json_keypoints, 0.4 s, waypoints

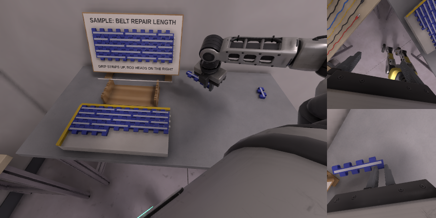R 383 -445 86, 7 -34 -94, -98 -21 0, 17. L 270 300 371, 0 0 -100, 0 -100 0, 110. Base. Head -32 51. Camera 105 -40 483, 54 -33 -78, -53 -85 0
{"right": {"points": [374.2, -404.1, 198.0, 400.6, -441.3, 85.5, 364.5, -448.9, 85.6]}, "left": {"points": [269.9, 299.6, 490.8, 269.9, 234.7, 370.8, 269.9, 364.7, 370.9]}, "base": [0.0, 0.0, 0.000], "head": [-0.554, 0.889]}

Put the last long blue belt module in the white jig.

{"right": {"points": [365.1, -307.6, 197.4, 391.2, -341.4, 84.8, 372.8, -349.5, 84.8]}, "left": {"points": [269.9, 299.8, 490.7, 269.9, 234.8, 370.7, 269.9, 364.8, 370.7]}, "base": [-0.1, 0.0, 0.000], "head": [-0.552, 0.889]}
